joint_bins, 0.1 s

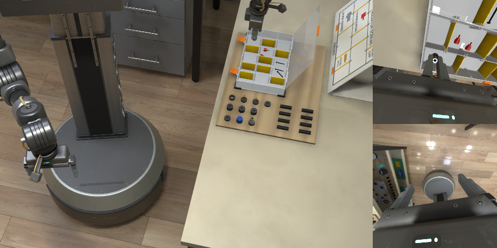R joints 25 -10 -26 86 7 -113 21, 519 -52 157, 0 0 -100, 0 -100 0, 110. L joints -3 82 -125 87 39 -6 -16, -95 640 47, 0 0 -100, 95 -30 0, 10. Torso joints 890. Base. Camera 1341 258 1554, -57 5 -82, 8 100 1

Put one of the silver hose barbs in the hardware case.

128 128 128 128 128 128 128 255 128 128 128 128 128 128 128 0 128 128 128 128
